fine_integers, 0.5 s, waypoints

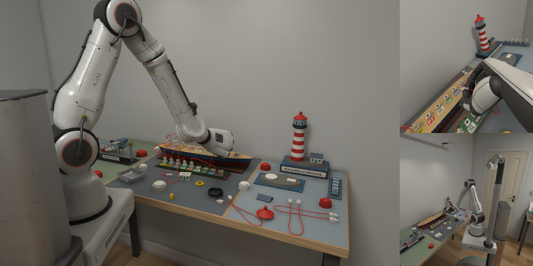R 581 -341 125, 78 23 -58, 21 -97 -11, 0, tips 25 53 154, 26 80 157, 9 64 88, -14 62 79, -32 60 71. Base. Camera -574 -410 534, 95 11 -29, 11 -99 -2
58138,-34072,12462,-26249,-2065,-13242,0,2460,5313,15413,2572,7999,15699,931,6441,8800,-1435,6171,7871,-3161,5987,7146,0,0,0

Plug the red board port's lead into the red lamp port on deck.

61606,-30942,17383,-22276,6359,-14258,0,2865,7827,14008,3175,5488,14080,932,6376,8892,-1470,6237,7811,-3074,5913,7192,-3,0,0
